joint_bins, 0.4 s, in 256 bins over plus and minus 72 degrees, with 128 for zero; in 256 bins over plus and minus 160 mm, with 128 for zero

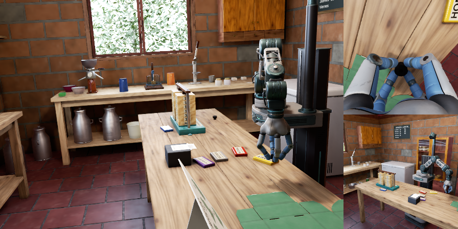R joints -56 -20 42 85 0 53 -94, 270 578 112, 0 1 -100, -98 19 0, 25, tips 0 -22 156, 23 0 156, 0 22 156, -21 0 156. Torso joints 595. Base. Camera 713 1716 567, -4 -97 -22, -100 5 -5

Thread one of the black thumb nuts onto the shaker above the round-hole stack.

134 131 110 144 127 130 148 15 128 128 128 128 128 128 128 128 128 128 128 129 128 128 128 128
